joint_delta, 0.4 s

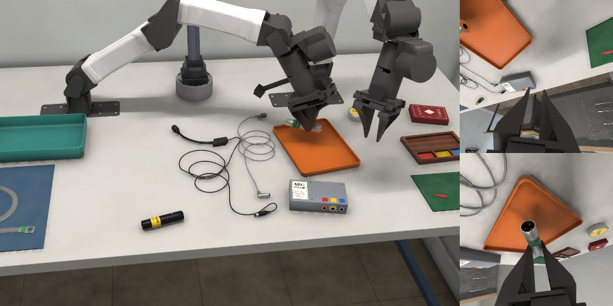R joints 70 54 45 48 93 12, 258 246 54, 24 49 -84, -85 52 6, 19. L joints -9 9 93 63 73 -50, 407 339 128, 29 -25 -92, 67 74 1, 24. Camera 1312 -139 819, -78 15 -61, 15 99 4

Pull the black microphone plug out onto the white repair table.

R500501500495500500490 L500500500501500499499
